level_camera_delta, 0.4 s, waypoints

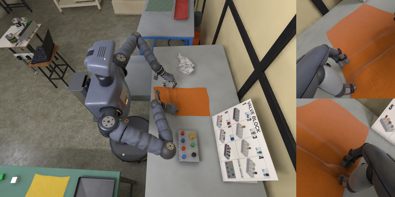R 75 1054 525, 3 99 14, 100 -4 2, 22, tips 16 31 123, 23 66 125, 6 71 124, -10 41 60, -21 40 54. L 74 1018 726, 1 99 -14, -98 3 19, 47, tips 15 -16 125, 24 -78 126, 6 -78 125, -10 -40 66, -22 -39 60. Base. Camera 1919, -8 85 52, 100 10 0

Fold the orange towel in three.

R499503500500500501504t499497501i500500500m500501501r499500504l500500502 L509499498500500501492t501499500i500501499m500501500r500500500l501500500 B500500500
